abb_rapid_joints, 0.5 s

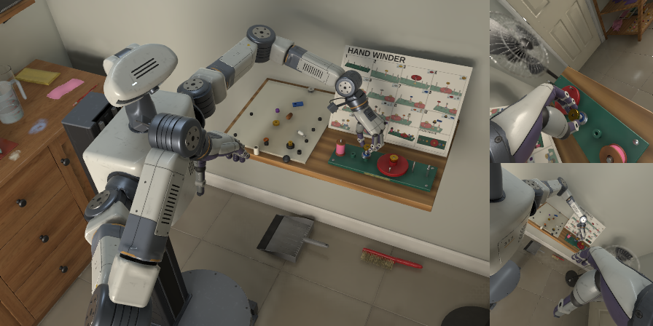R joints -67 130 126 118 -49 89 -172, 300 -118 458, -1 0 -100, 18 98 0, 96, tips 15 -12 123, 21 106 124, 4 106 125, -13 107 122, -28 104 102. L joints 91 81 -106 92 103 -41 -22, 536 463 76, -1 1 -100, -90 43 1, 18, tips 14 -30 124, 24 -63 126, 6 -63 125, -10 -40 59, -21 -40 53. Torso joints 695. Base. Camera 681 -744 1186, -32 64 -70, 93 36 -9
T_ROB_R: MoveAbsJ [-66.5,129.7,126.0,118.2,-48.5,88.5,-172.2], vmax, fine, tool0;
T_ROB_R: g_MoveTo 96.0;
T_ROB_R: Set_thumb [15.0,-12.0,123.1];
T_ROB_R: Set_index [21.1,105.6,124.2];
T_ROB_R: Set_middle [4.0,106.3,125.3];
T_ROB_R: Set_ring [-12.5,106.7,121.6];
T_ROB_R: Set_little [-28.1,104.4,102.2];
T_ROB_L: MoveAbsJ [91.4,81.1,-105.7,91.8,102.7,-41.1,-21.9], vmax, fine, tool0;
T_ROB_L: g_MoveTo 18.1;
T_ROB_L: Set_thumb [14.5,-30.0,123.9];
T_ROB_L: Set_index [23.6,-63.1,125.8];
T_ROB_L: Set_middle [6.3,-63.0,125.1];
T_ROB_L: Set_ring [-10.0,-40.0,59.1];
T_ROB_L: Set_little [-21.4,-39.8,53.4];
Set_torso [694.7];
Set_base [0.0,0.0,0.0];

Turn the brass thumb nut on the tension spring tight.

T_ROB_R: MoveAbsJ [-66.5,129.6,126.1,118.2,-48.5,88.5,-172.2], vmax, fine, tool0;
T_ROB_L: MoveAbsJ [83.8,66.8,-96.4,63.9,130.8,-76.3,-91.4], vmax, fine, tool0;
T_ROB_L: g_MoveTo 3.6;
T_ROB_L: Set_thumb [15.4,-38.9,121.9];
T_ROB_L: Set_index [22.6,-55.0,123.8];
T_ROB_L: Set_middle [6.3,-58.1,123.1];
T_ROB_L: Set_ring [-10.0,-41.4,56.6];
T_ROB_L: Set_little [-21.6,-41.6,51.3];
